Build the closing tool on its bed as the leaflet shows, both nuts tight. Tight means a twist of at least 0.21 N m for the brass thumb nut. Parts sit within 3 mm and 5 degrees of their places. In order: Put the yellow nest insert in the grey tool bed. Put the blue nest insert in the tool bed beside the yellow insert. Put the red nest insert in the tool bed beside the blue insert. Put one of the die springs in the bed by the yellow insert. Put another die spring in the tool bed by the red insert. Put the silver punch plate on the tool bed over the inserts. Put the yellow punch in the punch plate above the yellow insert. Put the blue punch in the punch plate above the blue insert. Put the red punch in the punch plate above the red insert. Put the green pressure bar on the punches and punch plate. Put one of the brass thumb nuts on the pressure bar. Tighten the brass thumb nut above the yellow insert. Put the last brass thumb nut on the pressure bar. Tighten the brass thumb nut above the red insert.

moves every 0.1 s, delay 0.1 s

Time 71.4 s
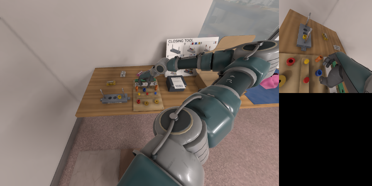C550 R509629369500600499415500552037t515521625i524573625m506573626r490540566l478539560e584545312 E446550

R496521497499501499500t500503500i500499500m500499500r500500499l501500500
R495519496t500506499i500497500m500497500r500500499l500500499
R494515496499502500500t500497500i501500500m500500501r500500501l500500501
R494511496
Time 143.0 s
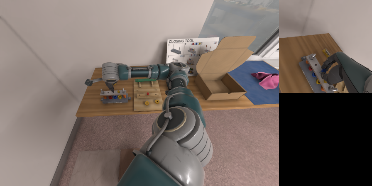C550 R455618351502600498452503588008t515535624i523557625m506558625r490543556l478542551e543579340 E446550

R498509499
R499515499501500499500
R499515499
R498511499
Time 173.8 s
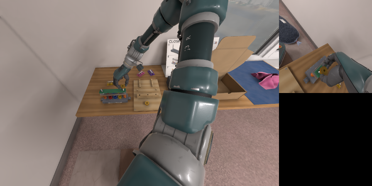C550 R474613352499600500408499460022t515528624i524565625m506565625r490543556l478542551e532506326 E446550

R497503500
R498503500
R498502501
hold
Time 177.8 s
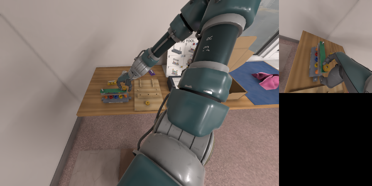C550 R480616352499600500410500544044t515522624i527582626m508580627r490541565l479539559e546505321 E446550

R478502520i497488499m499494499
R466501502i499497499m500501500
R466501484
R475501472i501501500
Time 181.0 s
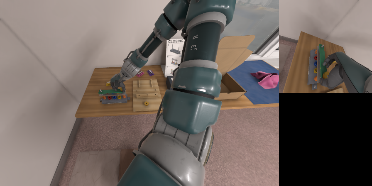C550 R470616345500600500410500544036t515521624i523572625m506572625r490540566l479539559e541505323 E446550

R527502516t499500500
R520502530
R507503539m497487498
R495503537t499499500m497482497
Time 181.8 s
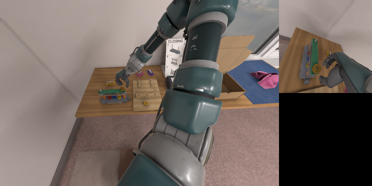C550 R472617358500600499410500545033t515522624i524571625m506569625r490540566l479539559e534505324 E446550

R491501465t505503500
R506501465t515509501
R519501482t511512500
R528502499t502503500
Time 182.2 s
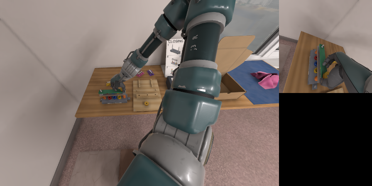C550 R470617345501600500410500544036t515521624i524572625m506572626r490540566l479539559e541506323 E446550

R527501516t499500500
R520502530m499496499
R507503539m497487497
R495503536t499499500m497482496
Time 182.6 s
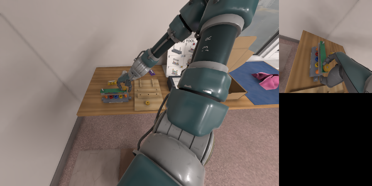C550 R480616352499600500410500543044t516522624i527581626m507581627r490540566l479539559e546505322 E446550

R481502517i497489499m499493498
R472501496i499497500m500500501
R477501483m501503501
R488501480i500501500
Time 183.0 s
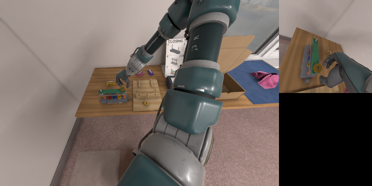C550 R472617356500600500410500544034t515522624i523571625m506570625r490540566l479539559e535505324 E446550

R500500487
R506500496t503504500
R506502501
R501502501t500501500
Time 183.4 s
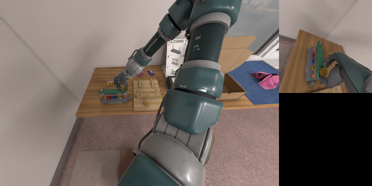C550 R474617352500600500411500545035t515522625i523572625m507572625r490540566l479539559e540505323 E446550

hold
hold
hold
hold
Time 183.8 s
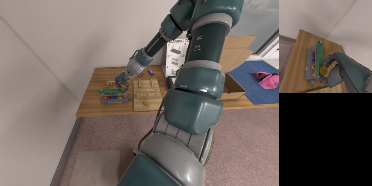C550 R474617352500600500411500545034t515522625i523572625m507572625r490540566l479539559e540505323 E446550

R490501486
R486500474
R501500480
R519501498
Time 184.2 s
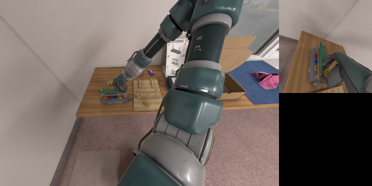C550 R471617345500600500410500545034t515522625i523572625m507572625r490540566l479539559e542506323 E446550

R525502516
R520502531
R507503539m496487498
R495503537m497482497
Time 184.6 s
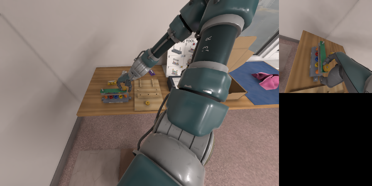C550 R480616352499600500410500543044t515522625i527582626m508581627r490540566l479539559e546505322 E446550

R478502520i498489499m499494499
R466501502i500497500m500501500
R466501484
R475501472i500501500
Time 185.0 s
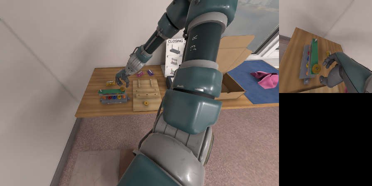C550 R470617358500600500410500545034t514522625i524571625m506570625r490540566l479539559e532505325 E446550

R491501465t505503500e525503495
R505500465t516508501
R519500481t514512499
R528502498t503503499
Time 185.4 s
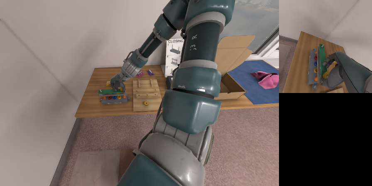C550 R470616345500600500410500544035t515521625i524572625m506571625r490540566l479539559e540505323 E446550

R527502516t498500500
R520502531
R508503540m497488498
R495503536t499499500m497483497
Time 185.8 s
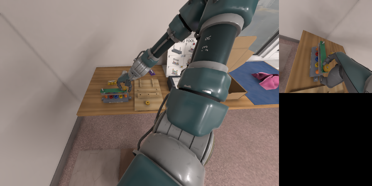C550 R480616352499600500410500543043t515522624i527581626m507581626r490540566l479539559e546505322 E446550

R478502519i497489499m499494499
R466501502i499497500m500500501
R466501484m500502501
R475501472
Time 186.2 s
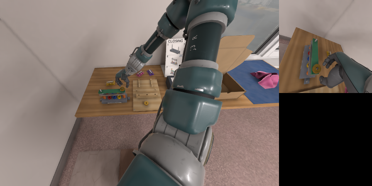C550 R470617358500600500410500545034t514521624i523571625m506570625r490540566l479539559e532505325 E446550

R491500465t505503500i501501500m500501500
R505500466t515509501
R519500482t511511500
R529502499t502503500
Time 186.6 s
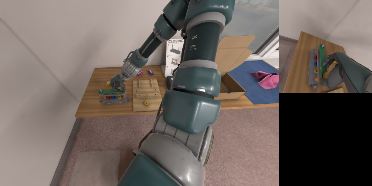C550 R470617345501600500410500544036t515521624i524572625m506571625r490540566l479539559e540505323 E446550

R527502516t499500500
R520502531
R507503539m497487498
R495503536i497494500m497483497
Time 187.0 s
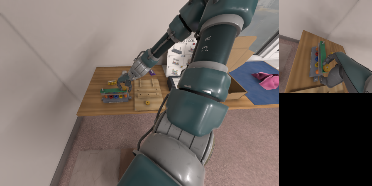C550 R479616350499600499410499543044t516522624i526577626m508585627r490540566l479539559e547505321 E446550

R478502520i496489499m499494498
R466501502i499496500m500501500
R466501484i501500500
R475501472i501501500
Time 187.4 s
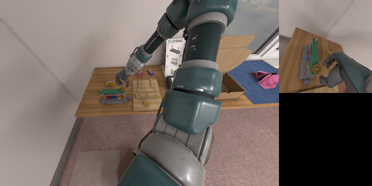C550 R470617358500600500410500545034t515521624i523571625m506570625r490540566l479539559e532505325 E446550

R491500465
R505500465t515508501e537503492
R519500481t512512500e543502488
R528502498t502503500e544502485
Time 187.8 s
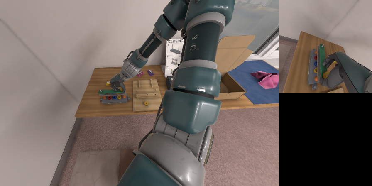C550 R470617345500600500410500544036t515521624i524572625m506572625r490540566l479539559e540505323 E446550

R527502516t499500500
R520502531
R508503540t498499500m497488498
R495503537m497482497
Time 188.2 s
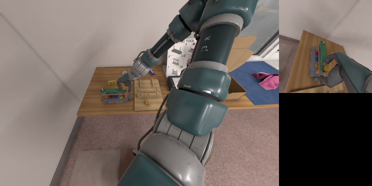C550 R480617352499600499410500543044t516522624i528580626m508582627r490540566l479539559e546505322 E446550

R479502521i496489499m499492498
R466500502i499496500m499500500
R466501484i500499500m500503501
R474501472i500501500
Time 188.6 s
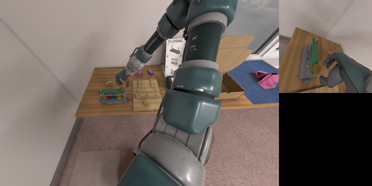C550 R470617358500600500410500544033t514522624i523571625m506570625r490540566l479539559e532505325 E446550

R491500465t505502500
R506500464t516506501
R519500476t522509502
R528502498t506504500
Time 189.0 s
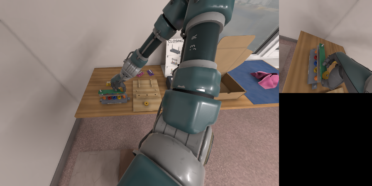C550 R470617345500600500410500544036t514521624i523572625m506572625r490540566l479539559e540505323 E446550

R526502517t500501500
R520502531t497499500
R508503540m497489498
R495503539m497482497
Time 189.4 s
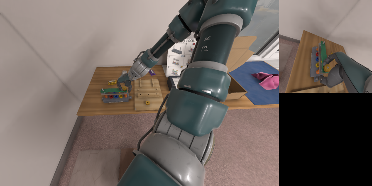C550 R480617352499600499410500543043t516523624i527578626m508584627r490540566l479539559e546505322 E446550

R480502523i496490499
R467500502m500499500
R466500483i500499500m500503500
R474501471
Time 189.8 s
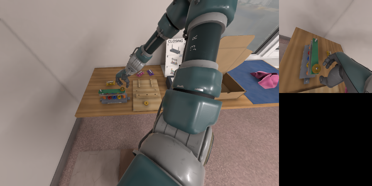C550 R470617358500600500410500544033t515522624i523571625m506569625r490540566l479539559e532505325 E446550

R491501465i501501500m500502500
R505500465t515507501e536503492
R516499483t517511500e540502489
R523502505t504503500e538502488
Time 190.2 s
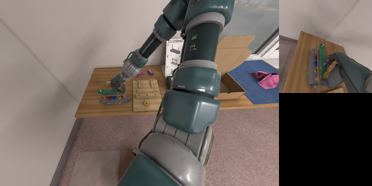C550 R470617345500600500410500544036t514521624i524572625m506572625r490540566l479539559e538505323 E446550

R517502518t499500500
R507502522
R497502516m499492499
R491501506m499492499
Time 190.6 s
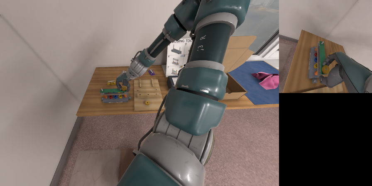C550 R476617352500600500410500544037t515522624i524573625m506575626r490540566l479539559e542505323 E446550

R491501501i499498500m500497500
Rm500501500
R496501500
hold
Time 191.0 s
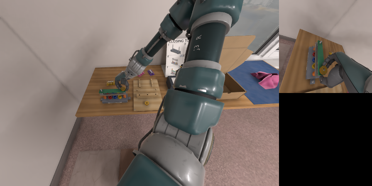C550 R474617352500600500411500545034t515522624i524572625m506571625r490540566l479539559e539505323 E446550

hold
hold
hold
R497501501
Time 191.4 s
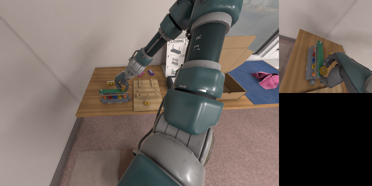C550 R474617352500600500411500545035t515522624i523571625m506572625r490540566l479539559e539505323 E446550

hold
hold
hold
R497501501t500505500i500495500m500495500
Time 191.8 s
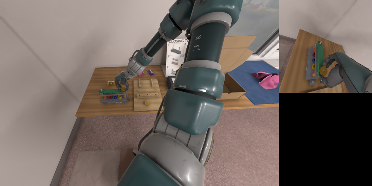C550 R474617352500600500411500545035t515522624i523571625m506572625r490540566l479539559e539505323 E446550

R498501502
Ri500495500m500495500
Rt500504500m500495500
Rt500499500i500499500m500495500
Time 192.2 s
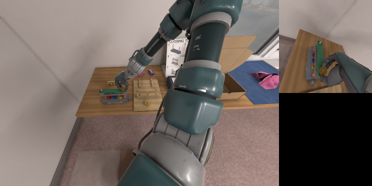C550 R474617352500600500411500545026t515526624i524568626m506567625r490540566l479539559e539505323 E446550

Rm500495500
Rt501513497i499492498m500495498r500501498l500501499
Rt502525492i498487496m499490495r500500497l501501498
R498501500500509500500t503530489i498484495m499486493r500500497l501500497
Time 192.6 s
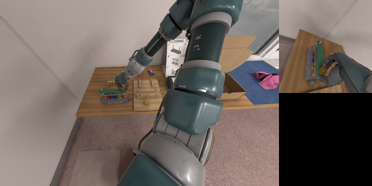C550 R474617352500600500411500545023t515527624i524566626m506564626r490540565l479539559e539505323 E446550

R497501500500525500500t502524492i498487496m500489495r500500497l501501497
R497501500500536500500t503524492i498486496m500488495r500500497e508502500
R498501500500540500500t506528490i498485495m500486494r500500497l500500498
R497501500500532499500t508531487i497483494m499485493r500500497l500500498
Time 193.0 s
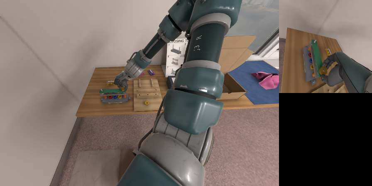C550 R474617352500600500433500574020t511530624i524565625m506563625r490540562l479540555e537506325 E446550

R497501500500517499500t511531487i496482494m499485493l500500498
Rt513531487r500501497l500501498
Rt514531487l500501498
hold
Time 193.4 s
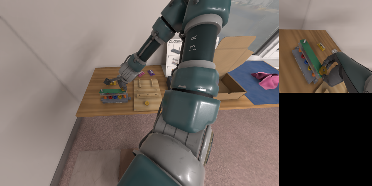C550 R474617352500600499451501587018t508531623i524565625m506563625r490541558l479540553e536506325 E446550

R497501500500509500500t515531486i497482493r500501498l500501499e516506500
R497501500500525500500
R497501499500528499500
R496501500500516499500t516531486i496481493r499502499
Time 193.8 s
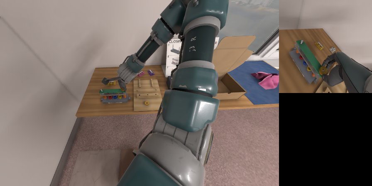C550 R474617352499600499470500595017t509531623i525566625m506562624r490542556l478542551e531508328 E446550

Rt515529487i496479492m500489495
R494500500
hold
Rt508516495i498489497m499495498
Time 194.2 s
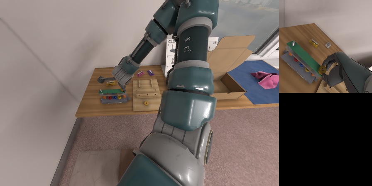C550 R474618352500600499478501598015t511532623i525566625m507559624r490543556l478542551e529509328 E446550

Rt499500500i500500501m499500500
Rt500499500i500501500m500501500
Rt501499500i500501500m500502500
R495501500500500500500t502499500i500502500m500502500
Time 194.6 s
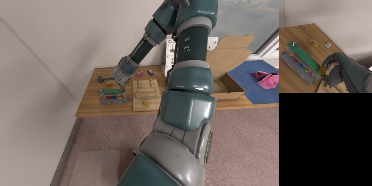C550 R474618352500600499478501598019t509530623i525567626m506561624r490543556l478542551e529508328 E446550

Rt502498500i500503500m500503500
Rt504491500i500508499m501511500r500498504l501498502
R497500500t506490500i499506499m501513500r500499503l501498503
Rt505492501i499503500m501512501r500498507l500498506
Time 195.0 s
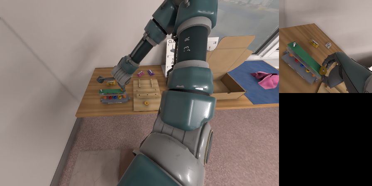C550 R474617352500600499479501598032t511524623i525573625m506569624r490542558l479540552e530508328 E446550

Rt502498501m500503501r500500504
R499496501500499500500r500500504l500499503
R499486500500497500500r500500502l501500502e532494487
R505481498501492499500t500501500m500499500r500500502l501500502e548497483
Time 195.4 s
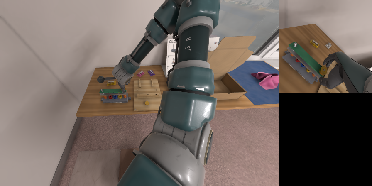C550 R475616352500600499477501597040t515519624i524574626m506575625r490541563l478539558e534507326 E446550

R516484494501486499500r500500502e558498477
R528494489500481500500e562496469
R537503485500476500500r500499501e561494462
R542512483500472500500
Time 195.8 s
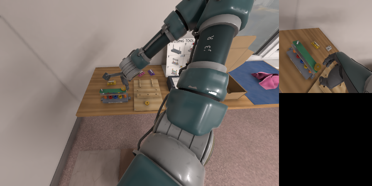C550 R484610349500600500456500590039t515520624i524574626m506574625r490541565l479539559e554505317 E446550

R543518482500471499500
R542523483500472499500
R539527485500472499500
R533531487500474499500
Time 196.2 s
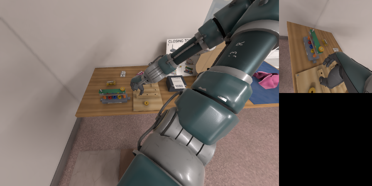C550 R501617342499600500423499564039t515520624i524574626m506574625r490540566l479539559e569509306 E446550

R525532490500478498500
R515527494499484498500
R505519498499490499500
R499511500
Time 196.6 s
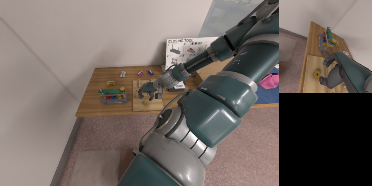C550 R511629338500600500408500539039t515520624i524574626m506574625r490540566l479539559e574516307 E446550

R497505501500499499500
R497502502
hold
hold
